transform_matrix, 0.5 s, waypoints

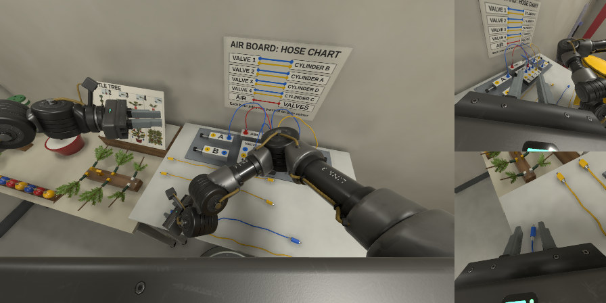R 304 200 71, 35 62 -71, 87 -49 0, 34. L 479 204 342, 33 -90 -28, -94 -34 1, 28. Base. Head 0 53. Camera 125 0 651, 61 0 -80, 0 -100 0
right matrix: 0.347 0.872 0.346 0.304 0.617 -0.490 0.616 0.200 0.707 0.000 -0.708 0.071; gripper: 0.034
left matrix: 0.105 -0.940 0.326 0.479 -0.256 -0.342 -0.904 0.204 0.961 0.011 -0.276 0.342; gripper: 0.028
base: 0.000 0.000 0.000
head: 0.002 0.919

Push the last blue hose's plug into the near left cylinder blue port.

right matrix: 0.341 0.876 0.341 0.308 0.620 -0.482 0.619 0.207 0.706 0.000 -0.708 0.018
